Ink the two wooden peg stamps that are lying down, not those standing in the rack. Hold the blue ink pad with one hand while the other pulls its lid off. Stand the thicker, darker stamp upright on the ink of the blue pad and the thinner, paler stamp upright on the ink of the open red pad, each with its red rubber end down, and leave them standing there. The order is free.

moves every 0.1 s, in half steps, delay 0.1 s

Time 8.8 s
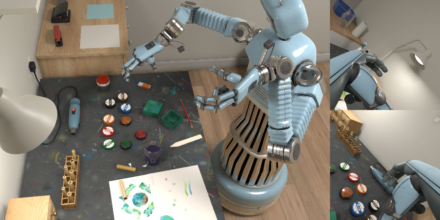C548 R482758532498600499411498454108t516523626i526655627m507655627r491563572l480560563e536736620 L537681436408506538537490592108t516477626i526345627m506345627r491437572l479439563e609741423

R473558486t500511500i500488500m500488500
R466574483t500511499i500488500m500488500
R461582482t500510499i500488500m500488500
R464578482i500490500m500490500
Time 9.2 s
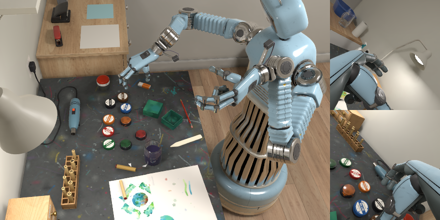C548 R476770529498600499411498454087t516536627i526639627m506640627r491563572l480560563e535743617 L537681436408506538537490592108t516477626i526345627m506345627r491437572l479439563e609741423

R469566484i500495500
R478548487t500505499
R486530492499498503500t500504500
R493514497t500505500
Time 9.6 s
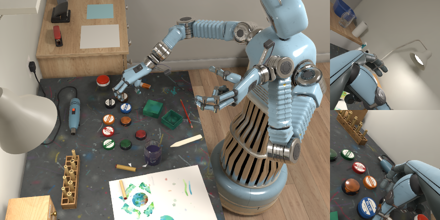C548 R469785525498600499411498454070t516543628i526630627m506630627r491563572l480560563e535753612 L537681436408506538537490592108t516477626i526345627m506345627r491437572l479439563e609741423

R500504500498500501500
Rt500502500i500498500m500498500l501500499
Rt500507501i499494500m500494500r499500496l501500497
R500498500t500501500i499500500m501500500r499500500l501500500
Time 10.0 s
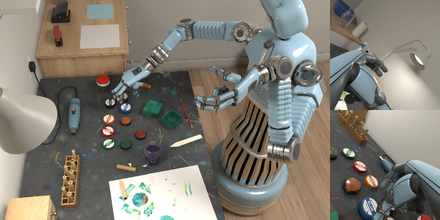C548 R468787525497600499412497453064t516548628i526629627m506629627r491563572l480560563e535754612 L537681436408506538537491592108t516477626i526345627m506345627r491437572l479439563e609741423

Ri500502500
R500498500m500503500r500500502
R500498500
hold
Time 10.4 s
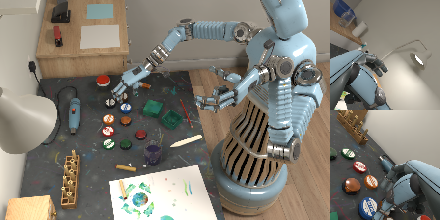C548 R468787525497600499412497453064t516549628i525629627m507629627r491563572l480560563e535754612 L537681436408506538537490592108t516477626i526345627m506345627r491437572l479439563e609741423

hold
R497506499
R493518497
R490532495
R489540493500502500500
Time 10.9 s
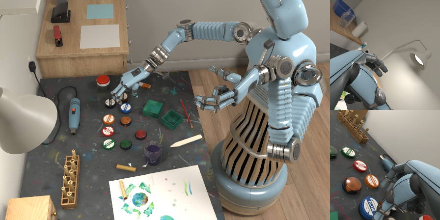C548 R467790525497600499412497453064t516549628i525629627m507629627r491563572l480560563e535755611 L537681436408506538537490592108t516477626i526345627m506345627r491437572l479439563e609741423

R492540495
R496534498
R498532501
R500528500
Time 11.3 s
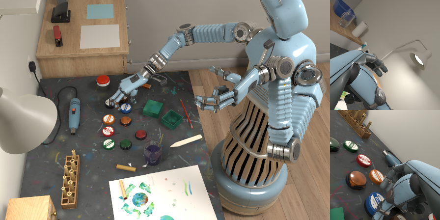C548 R465799524498600499411497454064t516549628i525629627m507629627r491563572l480560563e536760609 L537681436408506538537490592108t516477626i526345627m506345627r491437572l479439563e609741423

R502520499
R500512500
hold
hold
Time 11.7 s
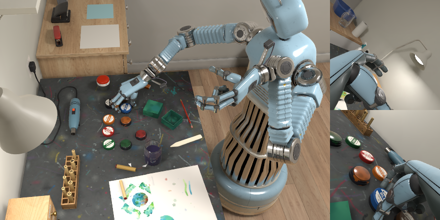C548 R465802524498600499411497454064t516549628i525629627m507629627r491563572l480560563e537762608 L537681436408506538537491592108t516477626i526345627m506345627r491437572l479439563e609741423

Rt500506500i500494500m500494500
Rt500512499i500488500m500488500
Rt500512499i500488500m500488500
Ri500489500m500489500
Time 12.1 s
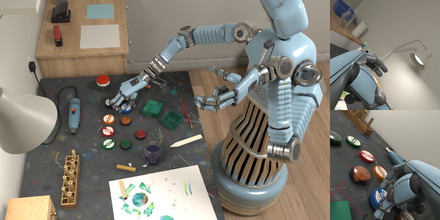C548 R465802524498600499411497454049t516556628i526622627m507622627r491563572l480560563e537762608 L537681436408506538537490592108t516477626i526345627m506345627r491437572l479439563e609741423

Rt500509500i499494500m500494499r500500498l500500498
Rt501521498i498486499m500487497r500499496l501500496
Rt501532495i498480497m500481495
Ri498480497r500500496l502500496
Rt502532493i498477496m499478494r500500496l501500496
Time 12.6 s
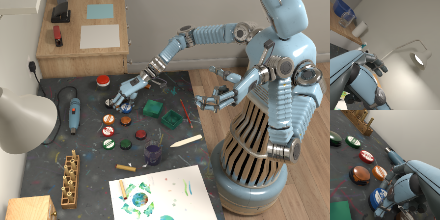C548 R465802524498600499411497454045t515560628i526621628m507621627r491562568l480560559e537762608 L537681436408506538537491592108t516477626i526345627m506345627r491437572l479439563e609741423

Rr500500496
Rr499500496l500500497
Rr499500496l500500497 L501502502t500495500i500506500m500506500
R500494500 L497510507499500503500t500491502i500512500m500512500
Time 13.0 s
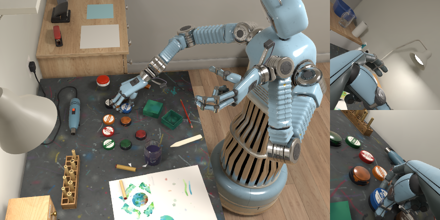C548 R465802524498600499411497454045t515560627i526621628m506621627r491562563l479561555e537762608 L537681436408506538537491592108t516476626i526346627m506346627r491437572l479439563e609741423

R500484500t503531494r500500497l500501497 L494520513498502504500t500490501i500512500m500512500
R503470501 L490536525496506505500t500490500i500512500m500512500
R505460501498504501500t504531494r500501498l500501498 L486552534495508508500t500494499i500505500m500505500
R509454499497510502500 L479568543494510509500t500498499i500504500m500505500
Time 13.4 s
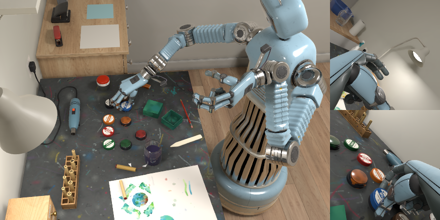C548 R466796524497600498411497455045t515560627i526621628m506621627r491562560l478562552e536760609 L534689441409503541541495591087t516465629i526361627m506361627r491437572l479439563e610751425

R513450499495514503500 L475578551494512509500t500499498
R521452499491520505500r499502499l501501499e497496499 L475580555495512510500t500497499e527584528
R526456500489526505500 L474578558493512511500t500497500i500501500e531580532
R529460498489530505500 L474578558492512510500t500499500e532576537
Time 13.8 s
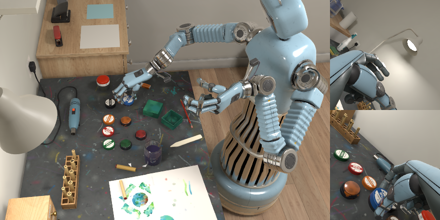C548 R469787523494600494406492467045t516560627i526621628m506621627r491563559l478563551e535759609 L529704452412499548548502588085t516464627i526362627m506363627r491437572l479439563e614765429

R531460497488532507500r499502499 L473578559494512509500t500494501i500505501m500504500r500500497l501500498e532572544
R531460497488532507500 L473578559494510509500t500497500i500501500m501500500r500500499l501500500e531568547
R531460497487532506500 L473576559494510509500t500493501i500504500m500504500r500500498l501500499e532564548
R531462497487532506500 L471578560494512509500t500499500i500497500m500498500r499500501l500500501e533558550
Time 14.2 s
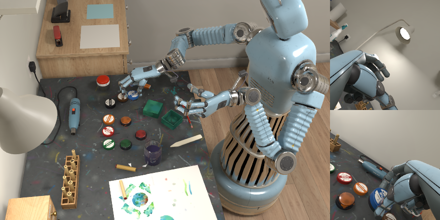C548 R475778523486598486402485491045t516560627i526621628m506621627r490564558l478563551e535762605 L523721465416496555554510584078t516460627i526365628m507365627r491437571l480439562e620781439

R531462497487532506500 L471578560494512509500i500498500m500498500e534554552
R532462499487532506500 L473576559494512509500t500502500e531548554
R533462496490530506500e479500447 L473572559494510509500e524542555
R529468489491522505500e466456467 L478558549495508508500
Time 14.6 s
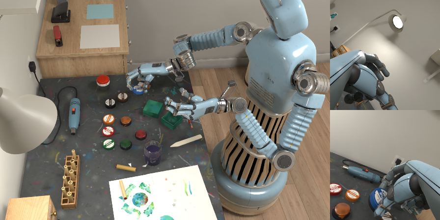C548 R481770522477595480403481517045t516560627i526621628m506621627r490565558l478563551e532766595 L517738479422493562560519578079t516459628i526363628m507363627r490437572l479439563e627793450

R522476489493516504500e454406493 L484544535497508507500
R522478482495510503500e447352497 L487536532498506504500
R516480495494514501500e456318497 L487536532498504504500
R515476512493524500500e472320482 L483544538496506505500
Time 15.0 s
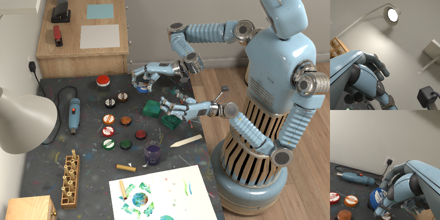C548 R486764519470593478408477531045t516560627i526621628m506621627r490565558l478563551e521737591 L513748488425491566563524574080t516459628i526363628m507363627r490437572l479439563e630800463

R522472513491528501500e487338456 L478552549494508506500
R524468504489526502500e500362446 L471554553494508506500
R523468503492524502500e508384448 L469550556496506505500
R518474503494520501500e511418453 L470538554498506504500
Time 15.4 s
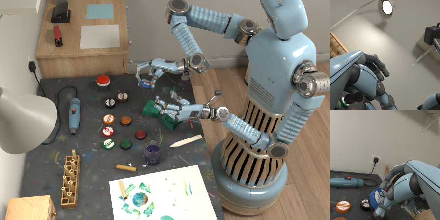C548 R490758521464590477415478549045t516560627i526621628m506621627r490565558l478563551e519713583 L508759498429491570565530570080t516459628i526363628m507363627r490437572l479439563e631803473

R512482500496514500500e509450469 L472526545498504504500
R508490498497508499500e506472480 L476514533498502501500e483500548
L483506522e483498510
L490498511e489496497
